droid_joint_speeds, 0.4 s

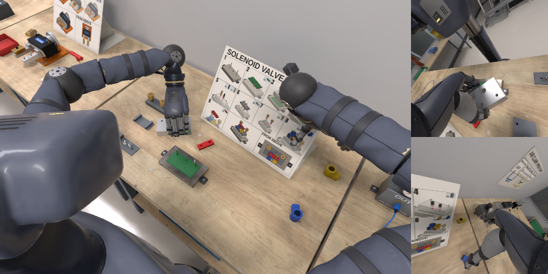R joints 114 42 -108 106 -106 102 -61, 543 -255 251, 0 0 -100, 50 -87 0, 96, tips 15 -12 123, 21 106 124, 4 106 125, -13 107 122, -28 104 102. L joints 86 32 -92 70 122 -100 -114, 516 174 132, 0 0 -100, 90 44 0, 49, tips 15 -15 125, 21 -79 126, 4 -80 125, -12 -80 122, -28 -88 110. Torso joints 757. Base. Camera 62 -182 799, 54 28 -79, 43 -90 -3

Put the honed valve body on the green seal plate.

[-0.01, 0.00, 0.00, 0.00, -0.01, -0.01, 0.00, 0.00, 0.000, 0.000, 0.000, 0.000, 0.000, 0.000, 0.000, 0.000, 0.000, 0.000, 0.000, 0.000, 0.000, 0.000, 0.000, -0.02, -0.16, -0.08, 0.24, -0.13, -0.11, -0.29, 0.64, 0.000, 0.000, 0.000, 0.000, 0.000, 0.000, 0.000, 0.000, 0.000, 0.000, 0.000, 0.000, 0.000, 0.000, 0.000, 0.004, 0.000, 0.000, 0.000]
